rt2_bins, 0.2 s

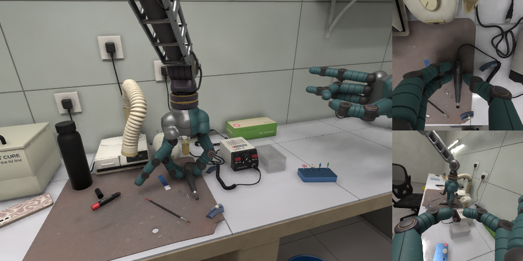R 750 -320 1024, 35 93 -7, 92 -33 21, 27, tips 0 -29 208, 37 164 207, 0 26 210, -37 164 207. L 858 101 795, 2 1 -100, -3 -100 -1, 32, tips 0 31 230, 37 -29 234, 0 -29 234, -37 -162 208. Camera 245 223 1198, 90 -23 -38, -26 -96 -4

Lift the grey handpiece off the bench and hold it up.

0 128 128 128 128 128 128 222 128 128 128 128 128 128 128 128 128 128 128 128 128 128 124 128 128 128 207 128 128 128 128 128 128 128 128 128 128 128 128
